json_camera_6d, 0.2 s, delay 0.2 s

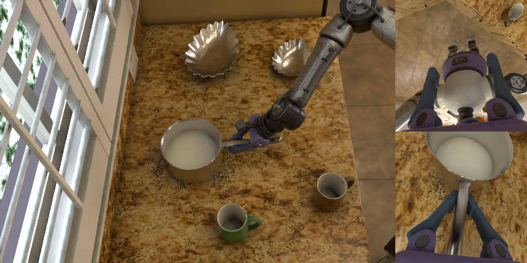R 106 41 1361, -61 41 67, 3 -84 54, 10. L 574 103 775, 11 54 83, -67 -58 46, 100. Camera 1236, -11 -54 -83
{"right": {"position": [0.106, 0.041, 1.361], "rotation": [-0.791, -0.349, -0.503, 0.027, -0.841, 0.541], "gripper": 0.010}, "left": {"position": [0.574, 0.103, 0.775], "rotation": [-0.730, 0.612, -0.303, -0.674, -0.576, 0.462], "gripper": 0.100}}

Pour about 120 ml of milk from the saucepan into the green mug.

{"right": {"position": [0.104, 0.033, 1.349], "rotation": [-0.777, -0.355, -0.519, 0.027, -0.843, 0.536], "gripper": 0.000}, "left": {"position": [0.574, 0.103, 0.775], "rotation": [-0.730, 0.612, -0.303, -0.674, -0.576, 0.462], "gripper": 0.100}}
